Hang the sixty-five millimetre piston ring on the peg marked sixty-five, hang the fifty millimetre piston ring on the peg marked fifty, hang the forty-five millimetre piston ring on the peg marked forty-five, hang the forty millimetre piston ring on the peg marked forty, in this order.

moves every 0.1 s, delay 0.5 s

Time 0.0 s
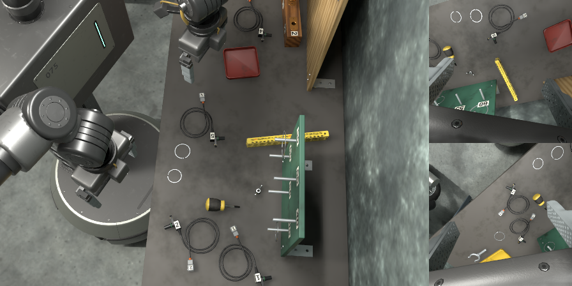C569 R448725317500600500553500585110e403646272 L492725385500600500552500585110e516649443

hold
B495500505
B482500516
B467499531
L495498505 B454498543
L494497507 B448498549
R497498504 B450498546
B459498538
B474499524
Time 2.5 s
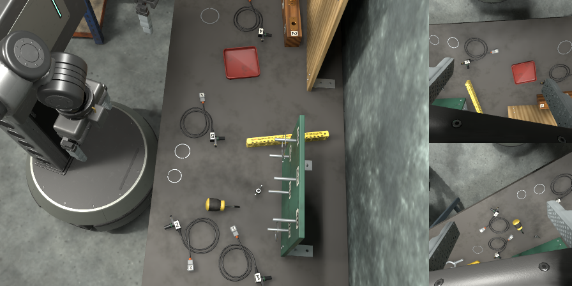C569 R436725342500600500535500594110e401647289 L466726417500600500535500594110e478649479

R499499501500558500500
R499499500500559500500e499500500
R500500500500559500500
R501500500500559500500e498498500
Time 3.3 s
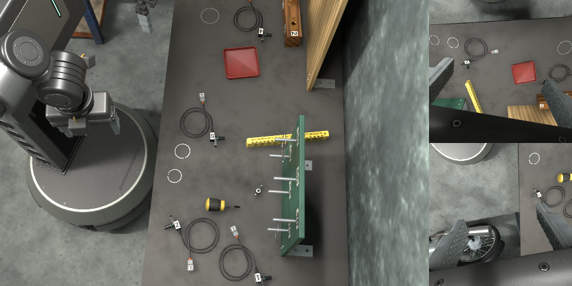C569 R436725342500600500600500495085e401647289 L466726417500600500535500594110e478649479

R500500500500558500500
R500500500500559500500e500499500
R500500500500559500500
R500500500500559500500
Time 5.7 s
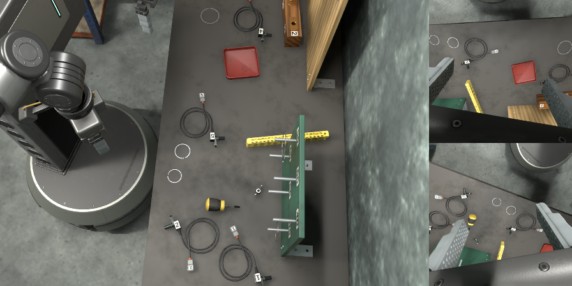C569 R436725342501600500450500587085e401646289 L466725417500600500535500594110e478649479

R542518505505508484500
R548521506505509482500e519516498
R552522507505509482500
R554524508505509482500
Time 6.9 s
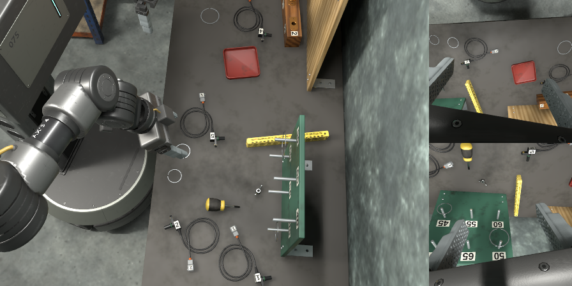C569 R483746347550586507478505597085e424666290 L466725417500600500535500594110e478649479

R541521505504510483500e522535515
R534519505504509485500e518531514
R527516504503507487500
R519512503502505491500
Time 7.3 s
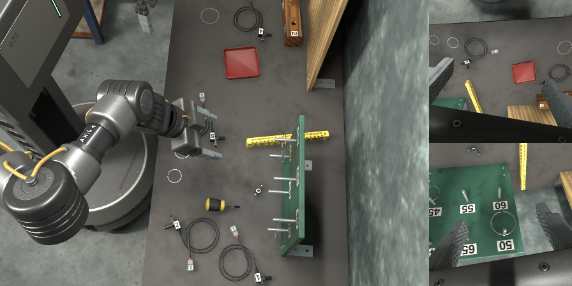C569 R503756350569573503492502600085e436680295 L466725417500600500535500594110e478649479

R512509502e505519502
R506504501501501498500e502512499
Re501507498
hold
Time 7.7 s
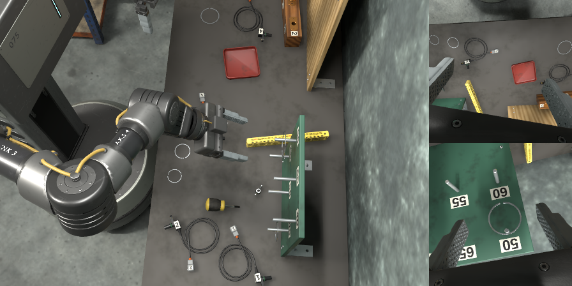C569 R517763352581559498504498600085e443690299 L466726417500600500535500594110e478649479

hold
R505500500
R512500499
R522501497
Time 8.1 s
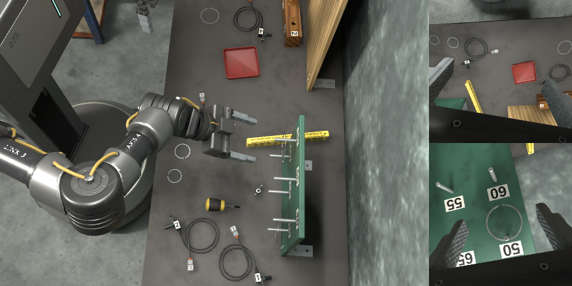C569 R521767352584554496507496600085e445698300 L466726417500600500535500594110e478649479

R530501497e503503506
R534501497e505502510
R533500497
R526499498
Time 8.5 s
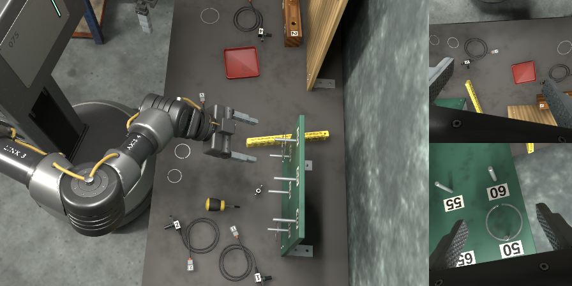C569 R523767352584554496507497600085e445699300 L466725417500600500535500594110e478649479

R517499498
R508499499
hold
hold
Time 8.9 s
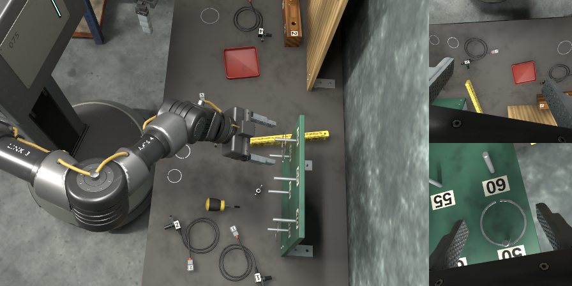C569 R536767351584554496507496600085e447701304 L466726417500600500535500594110e478649479

R500500501500500500475
hold
R500500500
hold
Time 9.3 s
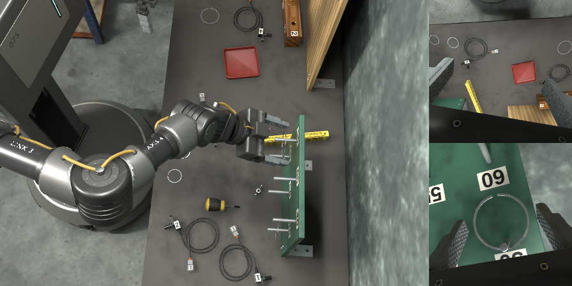C569 R540767350584554496507496600085e448702305 L466725417500600500535500594110e478649479

hold
hold
R500499500500500500495
hold
hold
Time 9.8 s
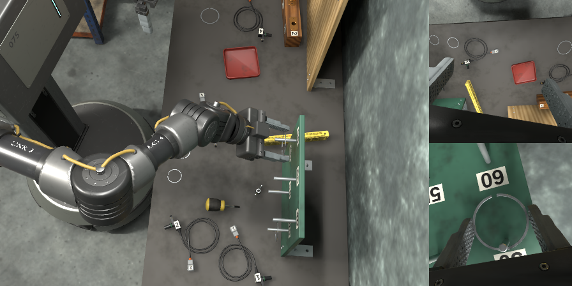C569 R541767350584554496507496600064e448702305 L466726417500600500535500594110e478649479

hold
R499496500500500500508
R497492500
R491490501
R484491501
R474495501e494491491
R469497499e493491489
R471499492e491493485
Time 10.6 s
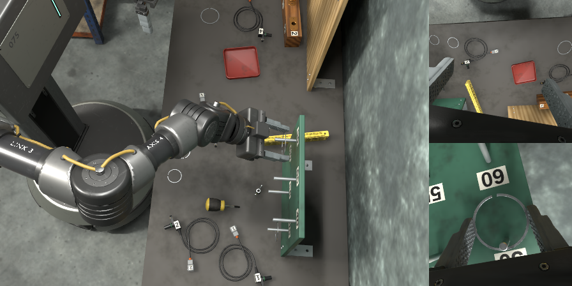C569 R540766350584554496507496600064e448701305 L466726417500600500535500594110e478649479

R478500483e488498479
R486501470e483499472
R493502461e478500467
R498501458e477500468
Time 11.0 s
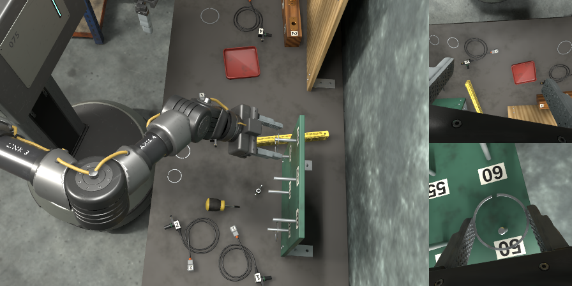C569 R533763351584554496507496600064e446697301 L466726417500600500535500594110e478649479

R502500463e479502473
R510499472e488504484
R519499482e497505495
R526500491e505505505
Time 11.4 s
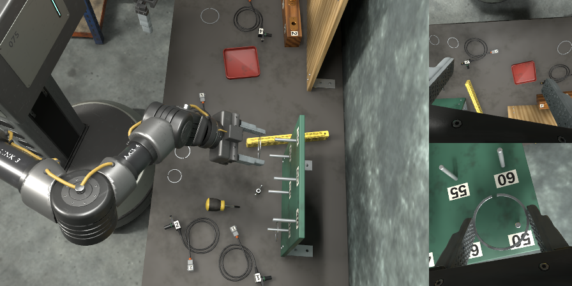C569 R525763345584554496507497600064e442697295 L466726417500600500535500594110e478649479

R529501496e510505511
R525504498e511506512
R518507499e508507509
R509509499e506509505
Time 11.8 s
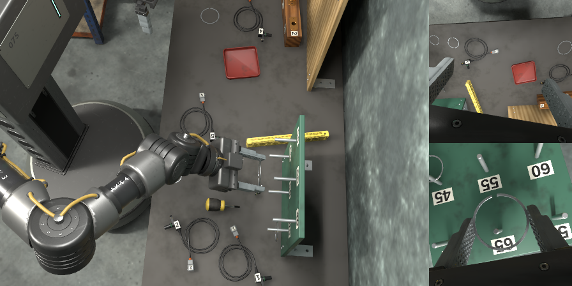C569 R527763329584554496507496600064e434698284 L466725417500600500535500594110e478649479

R503509500e503508502
R500506500e501503501
R500502500
hold
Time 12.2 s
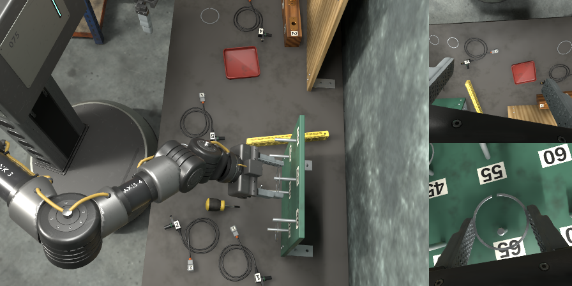C569 R536764327584554496507496600064e437700287 L466726417500600500535500594110e478649479

hold
R500500500500500500518
hold
hold
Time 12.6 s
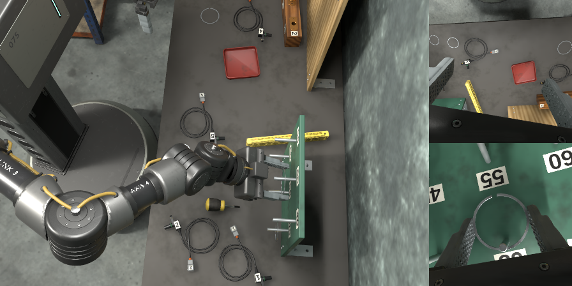C569 R539767327584554496507496600064e438702289 L466726417500600500535500594110e478649479

hold
hold
hold
hold
hold
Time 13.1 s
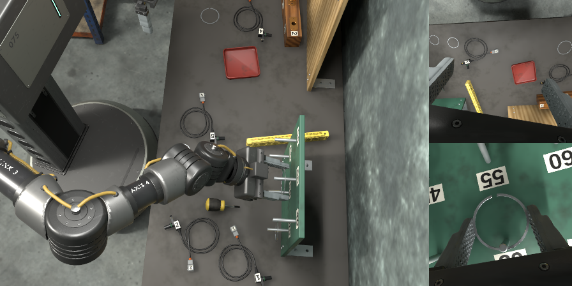C569 R539767327584554496507496600077e438702289 L466725417500600500535500594110e478649479

R495500500
R490500500
R481501499
R473503497500500500488
R467510491499500499500e483501480
R467518483
R472528476499500500500
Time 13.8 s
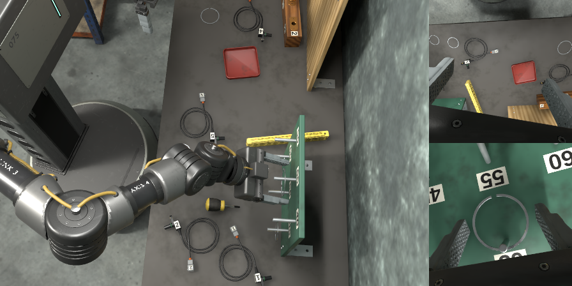C569 R538767327584554496507496600082e438702288 L466726417500600500535500594110e478649479

R479535470499500500500
R489537467e484523482
R496537468499500499500e486528487 Le500500499
R502533473498501499500e488532490
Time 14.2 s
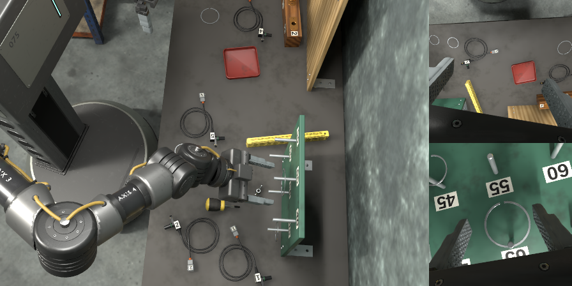C569 R527770324584553495507497600070e431703280 L466725417500600500535500594110e478649479

R505528479e493527495
R506518486
R505510492
R503504497
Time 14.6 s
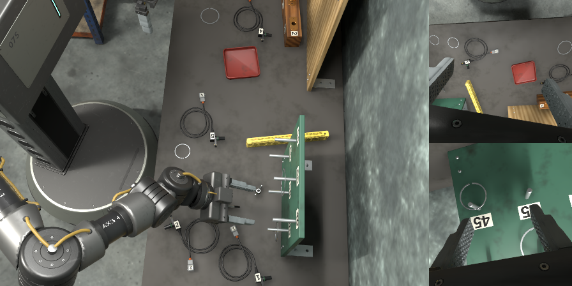C569 R520783313585553495507498600070e424712273 L466725417500600500535500594110e478649479

hold
hold
hold
R504500500
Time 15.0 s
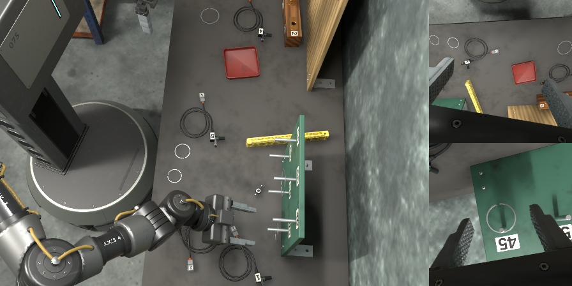C569 R521793305585553493508500600070e423720272 L466726417500600500535500594110e478650479

R509500500
R517500499
R523500498
R526500498
R525500499e515502515
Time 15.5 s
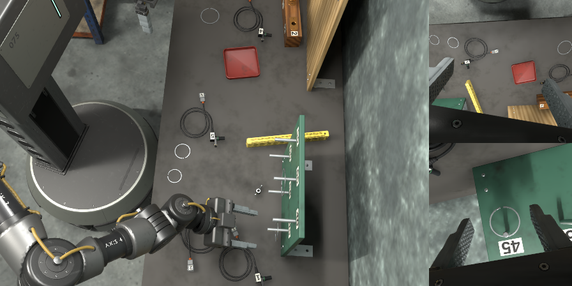C569 R522794304585553493508500600070e423721272 L466725417500600500535500594110e478650479

R520499498e513500513
R513499499
R506500500
hold
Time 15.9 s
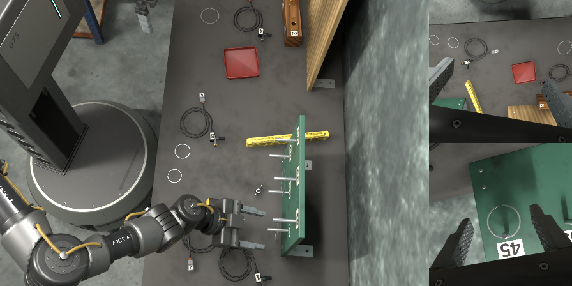C569 R530794304585552493508500600070e427722276 L466725417500600500535500594110e478650479

hold
R500500500500500500474
hold
hold
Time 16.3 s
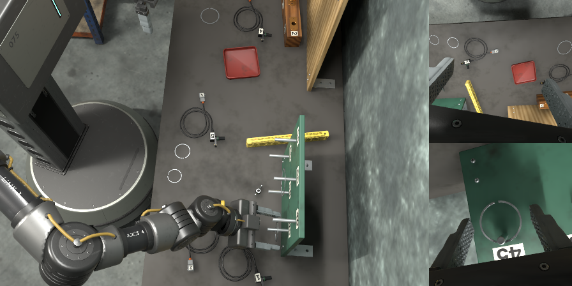C569 R537794303585553493508500600070e431723280 L466726417500600500535500594110e478649479

hold
hold
hold
hold
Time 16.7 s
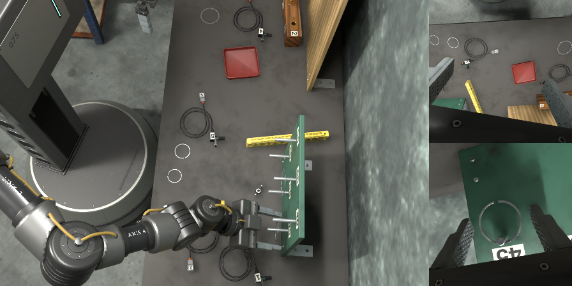C569 R537794303585553493508500600061e431723280 L466725417500600500535500594110e478649479

hold
R499494500500500500508
R497490500
R489489500
R479492501
R471494504e483491483
R468495507e485493486
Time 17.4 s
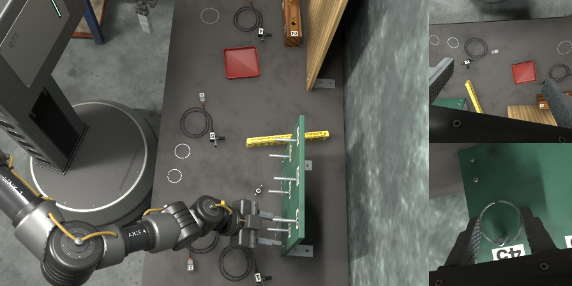C569 R537794303585553493508500600049e431722280 L466726417500600500535500594110e478649479

R475492515e491491491
R485488524e500492499
R495480535e511487508
R501474543e519485515
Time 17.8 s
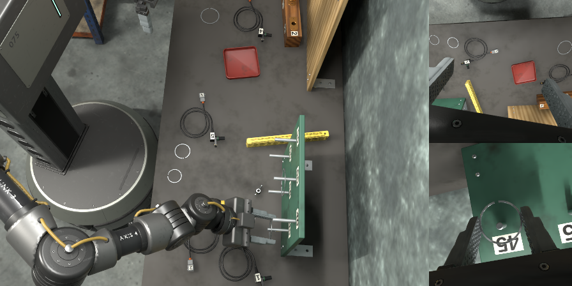C569 R530790304585553493508500600049e426719275 L466725417500600500535500594110e478649479

R504471548e524484522
R504471550e526485527
R503470550e526483531
R503470549e527483534
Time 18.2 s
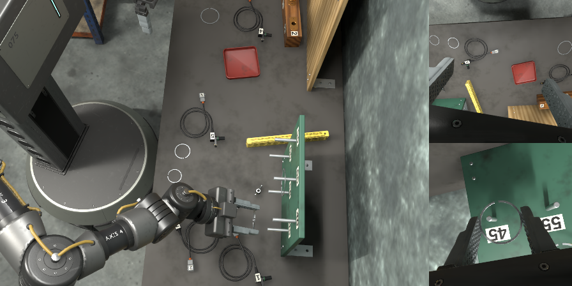C569 R522785312585552493508500600049e425716274 L466725417500600500535500594110e478649479

R504472546e526483536
R506474542e523485536
R511481532e519490531
R519486520e513495523
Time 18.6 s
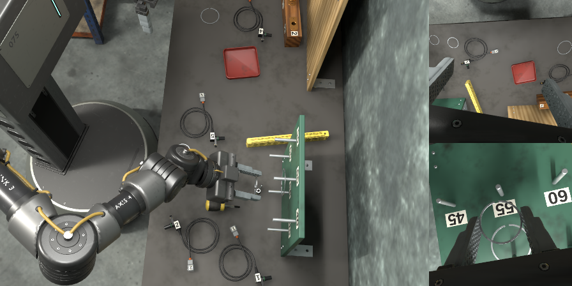C569 R524773332585552493508500600049e435709284 L466726417500600500535500594110e478649479

R526493508e508497516
R530498501
R528503499
R522507498
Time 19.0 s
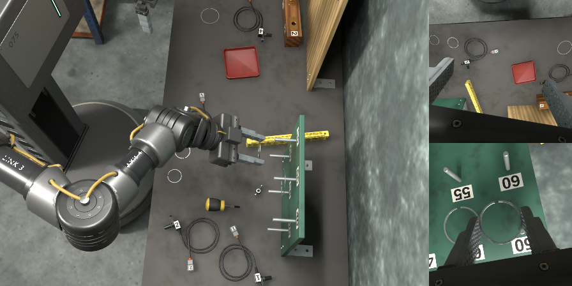C569 R527763349585553493508500600049e444703297 L466726417500600500535500594110e478649479

R512509499
R505509499
R500507500
R500503500
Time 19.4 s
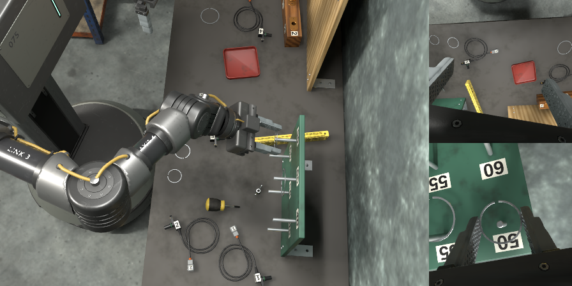C569 R538762350585553493509500600049e448704303 L466725417500600500535500594110e478649479

hold
hold
hold
R500500500500500500518
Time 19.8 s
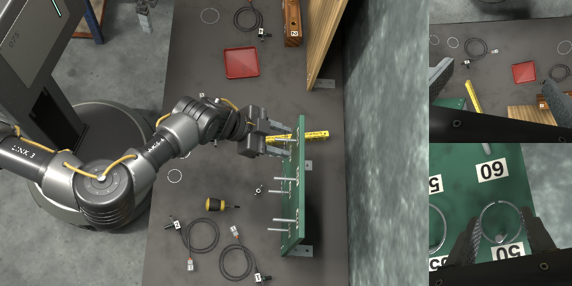C569 R541765350585553493508500600049e448707304 L466726417500600500535500594110e478649479

hold
hold
hold
hold
hold
